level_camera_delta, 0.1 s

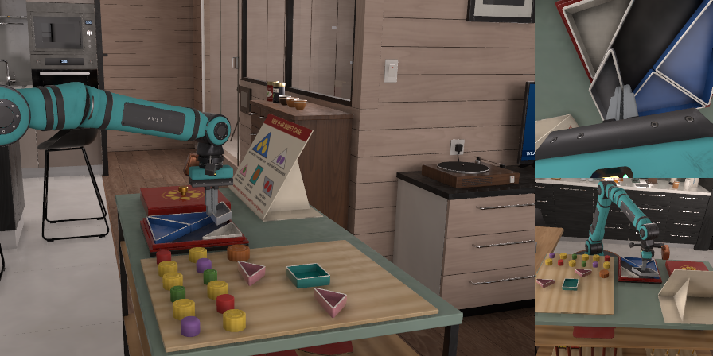R -146 447 1524, 0 100 0, -96 0 -30, 3. Camera 512, 0 23 97, 100 -1 0

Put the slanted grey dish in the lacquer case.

R501503500500500500497
